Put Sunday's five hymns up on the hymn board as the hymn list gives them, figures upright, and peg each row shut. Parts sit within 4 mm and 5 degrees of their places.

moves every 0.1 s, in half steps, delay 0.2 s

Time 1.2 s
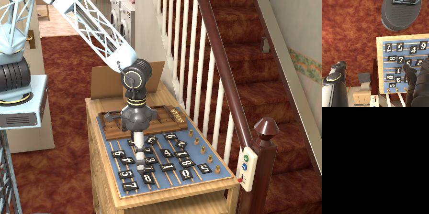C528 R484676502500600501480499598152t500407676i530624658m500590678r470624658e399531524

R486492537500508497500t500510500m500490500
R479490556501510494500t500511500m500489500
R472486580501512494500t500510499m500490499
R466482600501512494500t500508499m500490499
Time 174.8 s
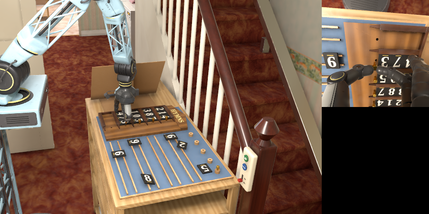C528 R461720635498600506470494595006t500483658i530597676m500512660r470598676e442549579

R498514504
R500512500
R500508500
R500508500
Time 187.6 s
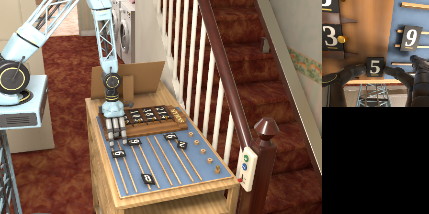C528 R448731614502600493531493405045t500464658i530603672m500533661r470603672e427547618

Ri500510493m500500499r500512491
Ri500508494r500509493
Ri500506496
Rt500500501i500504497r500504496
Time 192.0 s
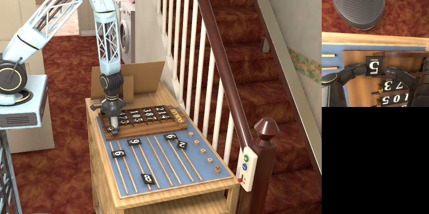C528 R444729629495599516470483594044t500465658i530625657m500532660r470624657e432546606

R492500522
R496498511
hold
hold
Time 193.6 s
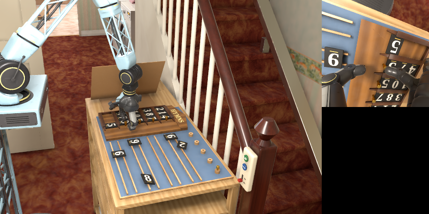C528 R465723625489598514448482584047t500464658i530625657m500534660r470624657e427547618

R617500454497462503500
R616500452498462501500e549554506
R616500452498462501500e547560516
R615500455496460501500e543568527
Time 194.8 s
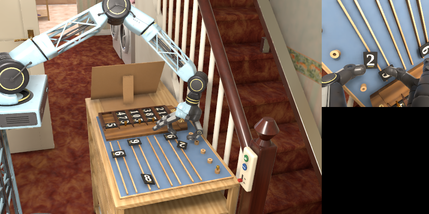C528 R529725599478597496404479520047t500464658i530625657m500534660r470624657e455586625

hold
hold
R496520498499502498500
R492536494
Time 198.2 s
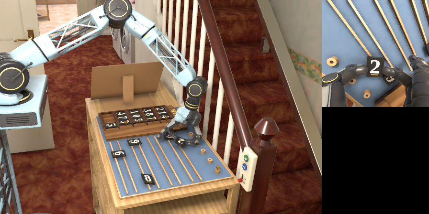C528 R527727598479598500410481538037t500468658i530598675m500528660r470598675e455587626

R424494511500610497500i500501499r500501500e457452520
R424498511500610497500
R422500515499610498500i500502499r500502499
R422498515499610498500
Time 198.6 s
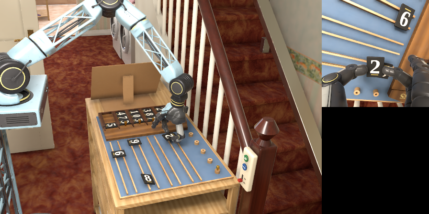C528 R511724601489598513466484592037t500468658i530597675m500528660r470598675e444574632

R422500515497610500500
R423498513497608500500
R425500515497606500500
R429498514497602500500
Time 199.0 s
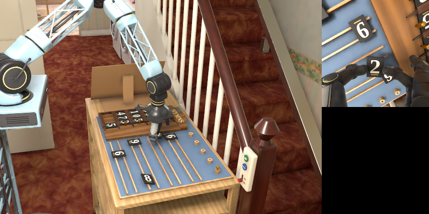C528 R498724603500599516533485593036t500468658i530599674m500528660r470599674e435568638

R432500514497596503500
R439500514497588503500
R443500513497582503500
R446500513500580503500
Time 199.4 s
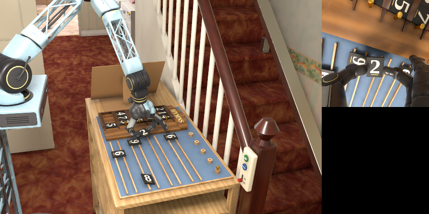C528 R481723606510599508591488541036t500468658i530599674m500528660r470599674e419563649

R448500512500576503500
R450500512500574503500
R450500512500572503500
R452500511500572503500
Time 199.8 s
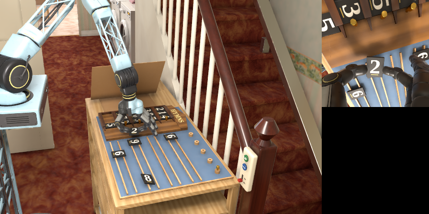C528 R471723609511599501598490486036t500468658i530599674m500528660r470599674e409562655

R451502509500572503500
R457504507499560506500e454528548
R471504506500538503500e444566580
R488500504500518500500e445576581
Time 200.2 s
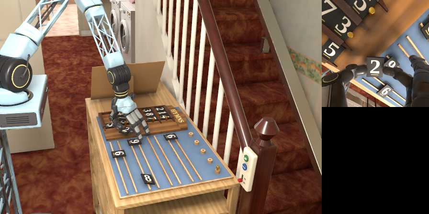C528 R462723610509600496583491444036t500468658i530599674m500528660r470599674e402562659

R498498504e468548547
Re490518513
hold
hold
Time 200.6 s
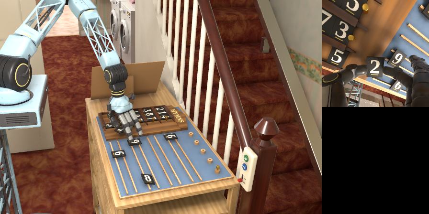C528 R458723611507600495571491430036t500468658i530599674m500528660r470599674e392574672

hold
hold
hold
hold
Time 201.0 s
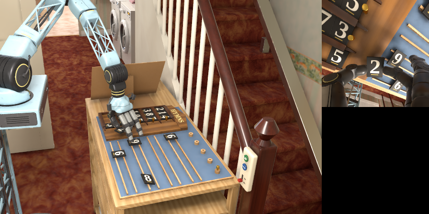C528 R458723611507600495571491430036t500468658i530599674m500528660r470599674e392574672

hold
hold
R500490500498494501500
R500478500498490501500
R500466500498488501500
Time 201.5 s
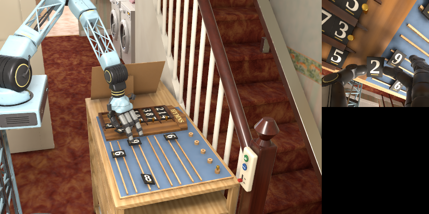C528 R458723611507600495571491430036t500468658i530599674m500528660r470599674e392573672

R499464498500490500500
R500474500
R500490500
hold
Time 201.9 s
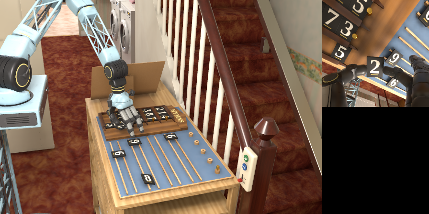C528 R458717611507600495576491436036t500468658i530599674m500528660r470599674e389568670

hold
hold
Re505500503
R500502500e509498505
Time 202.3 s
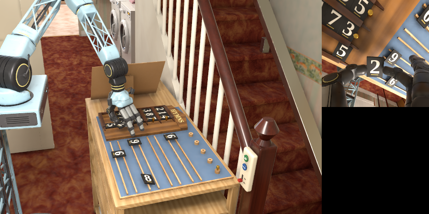C528 R458716611507600495576491436036t500468658i530599674m500528660r470599674e389568670

Re515496506
Re516494507
Re520492509
Re523492509
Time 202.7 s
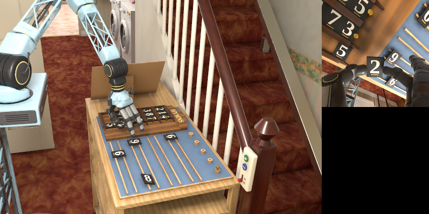C528 R458717611507600495576491436036t500468658i530599674m500528660r470599674e390568670

Re524492511
Re524492511
R500500500500500500500e524492511
Re523494512
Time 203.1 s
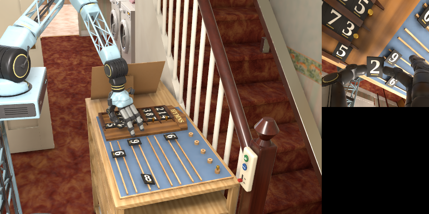C528 R458717611507600494576491436036t500468658i530599674m500528660r470599674e395565673

R500500500e520494512
Re519496510
Re518496509
R502498499e513496507
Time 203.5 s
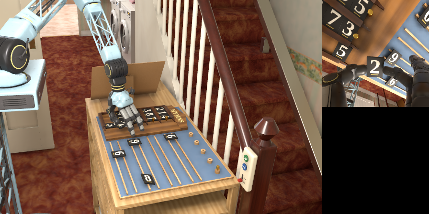C528 R458717611506600494576491436036t500468658i530599674m500528660r470599674e400564676

Re511496507
hold
R500498500e504498505
hold
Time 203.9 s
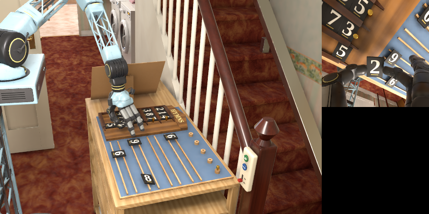C528 R458717611506600494576491436036t500468658i530599674m500528660r470599674e402564677

hold
hold
hold
R490504500500510500500
R481510502501520502500
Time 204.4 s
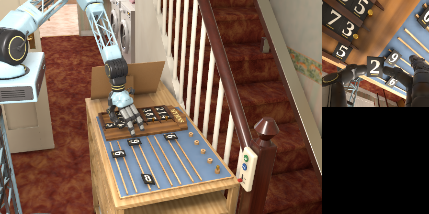C528 R458717611507600494576491436036t500468658i530599674m500528660r470599674e402564677

R480512504501524502500
R484508503500524500500
R488506502500522500500
R487508500501520502500e528470472
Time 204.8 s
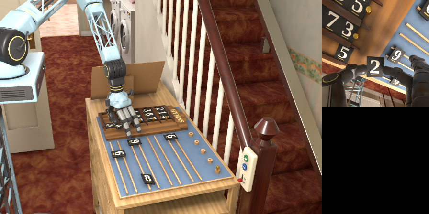C528 R455718611505600494569492428036t500468658i530599674m500528660r470599674e403564677

R489510499501520502500e565432434
R492508499500520500500e587414401
R493506501500520500500e584420398
R491506502501518502500e572442408
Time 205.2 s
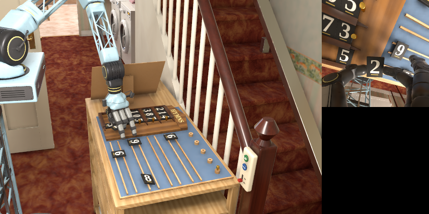C528 R453720612504600493556492417036t500468658i530599674m500528660r470599674e413553666

R490506503501518502500e559460424
R490506500501518502500e546472439
R488512502501522502500e540488454
R486522501501524502500e536504468
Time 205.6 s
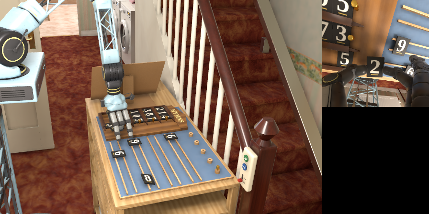C528 R451722612503600493544492411036t500468658i530599674m500528660r470599674e425544651

R490520500501520502500e526510481
Re512504490
R500500500
hold
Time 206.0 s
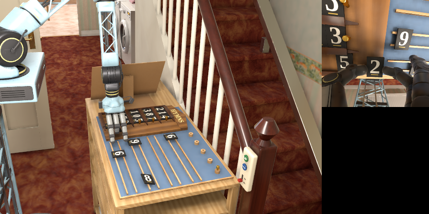C528 R449725613502600493531493405036t500468658i530599674m500528660r470599674e430545646

hold
R497514505e500514513
R494526508e505526516
R495528507e509528514
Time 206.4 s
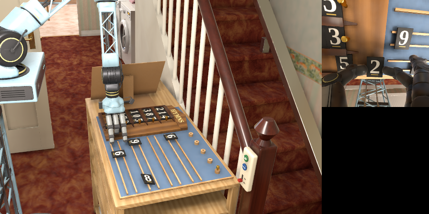C528 R449725613501600493531493405036t500468658i530599674m500528660r470599674e431545646

R498520501e509520505
R499510498e509510498
R499506498t500503499m500496499e509502492
R500502500t500501500m500499500e506500495
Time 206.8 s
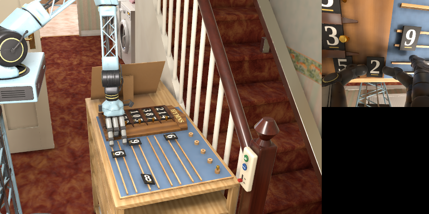C528 R448730614501600493531493405036t500468658i530599674m500528660r470599674e432549648

Rt500499500m500501500e503500497
Re500502503
Rt500498500m500501500e498502501
R500500500499500498500m500502500e498502501
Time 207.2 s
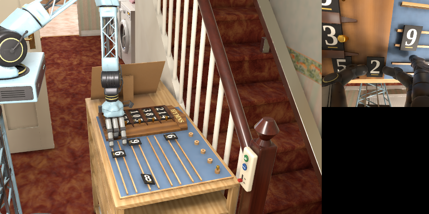C528 R448731614501600494531493405037t500468658i530599674m500528660r470599674e434549647

R500500500t500495500m500504500
Rt500493501m500505500
Ri500502499r500502499
hold
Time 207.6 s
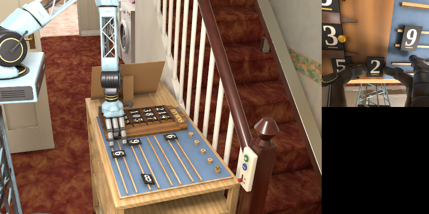C528 R448731614502600493531493405042t500466658i530599674m500531660r470599674e434549647

Rt500497500
hold
hold
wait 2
R500484500e505480478
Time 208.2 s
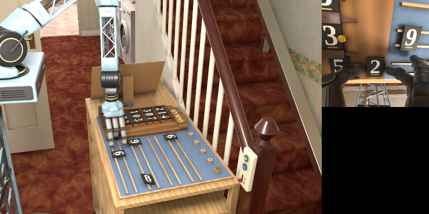C528 R448731614502600493531493405050t500461658i530601674m500534660r470601673e434549647

R500470500500496500500t500500501e507460458
R500464497500482500500t500502500i500508495r500508496e500458462
R499474498498462501500t500504500i500524483m500499500r500524483e487472487
R500484503497438500500i500522485m500497499r500522485e464496532
